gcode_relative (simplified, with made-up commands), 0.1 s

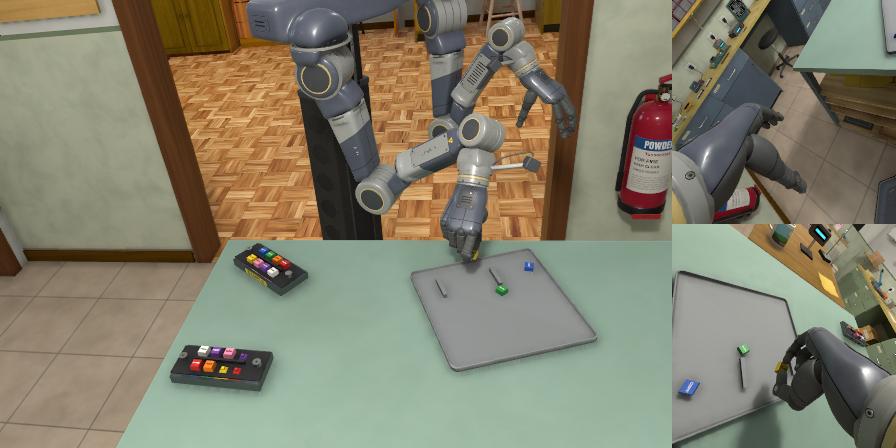R 451 -233 65, 0 0 -100, 27 -96 0, 5, tips 18 32 107, 18 59 108, 7 44 63, -10 42 57, -22 41 51. L 371 201 138, 0 0 -100, -100 0 0, 96, tips 15 12 123, 21 -106 124, 4 -106 125, -13 -107 122, -28 -104 102. Base. Camera 940 -1014 775, -62 56 -55, 72 68 -12

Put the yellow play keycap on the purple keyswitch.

T1 G91 G1 X-12.5 Y-25.7 Z0.1 A0.1 B-0.1 C0.8 S0.0
